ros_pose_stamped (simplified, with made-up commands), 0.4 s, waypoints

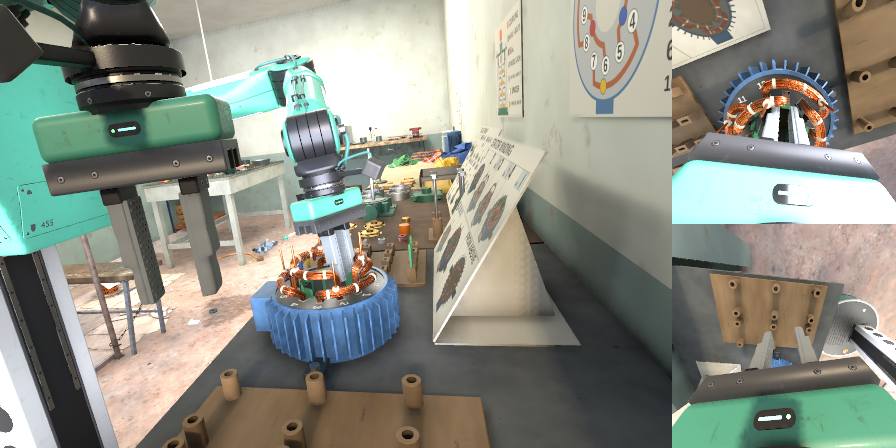R 569 -343 1032, 1 0 -100, -96 -26 -1, 32. L 610 -26 911, 12 -8 -99, -51 -86 1, 14. Base. Camera 749 -571 1122, -25 94 -23, 97 22 -13
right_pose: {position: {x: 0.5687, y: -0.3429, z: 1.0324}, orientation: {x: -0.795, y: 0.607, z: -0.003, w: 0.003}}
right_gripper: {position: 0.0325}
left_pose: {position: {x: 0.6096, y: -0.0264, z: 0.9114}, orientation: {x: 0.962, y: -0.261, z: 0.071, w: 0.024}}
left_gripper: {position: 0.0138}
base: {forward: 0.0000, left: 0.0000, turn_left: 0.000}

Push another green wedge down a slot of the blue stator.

right_pose: {position: {x: 0.5685, y: -0.3426, z: 1.0326}, orientation: {x: -0.795, y: 0.607, z: -0.003, w: 0.003}}
left_pose: {position: {x: 0.6090, y: -0.0261, z: 0.9084}, orientation: {x: 0.962, y: -0.261, z: 0.070, w: 0.023}}
left_gripper: {position: 0.0000}
